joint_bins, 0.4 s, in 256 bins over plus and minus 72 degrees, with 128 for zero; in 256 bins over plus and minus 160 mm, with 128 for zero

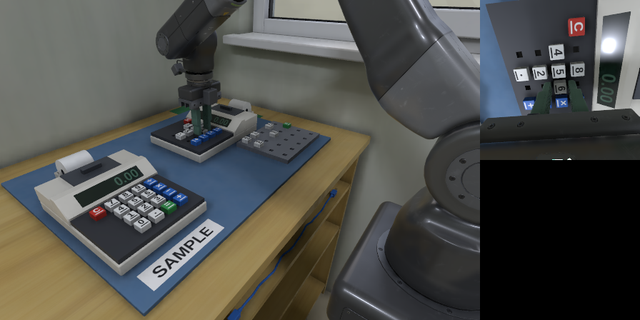R joints 2 51 72 0 57 -4, 637 -88 61, 0 0 -100, 4 -100 0, 27. Torso joints 414. Base. Camera 113 409 377, 54 -68 -50, -78 -62 1

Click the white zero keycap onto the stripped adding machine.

129 122 127 128 135 122 62 128 128 128 128
